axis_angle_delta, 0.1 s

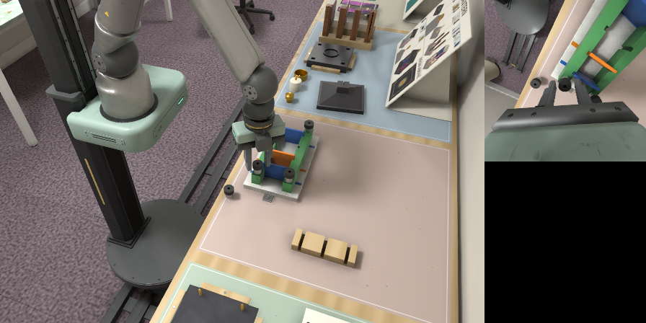R 463 -112 78, 0 0 -100, 81 59 0, 36. Camera 661 -758 754, -25 66 -71, 94 33 -2

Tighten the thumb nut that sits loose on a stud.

position: 0.0 0.0 0.0; rotation: -0.01 0.00 -1.00 0.6; gripper: 0.0
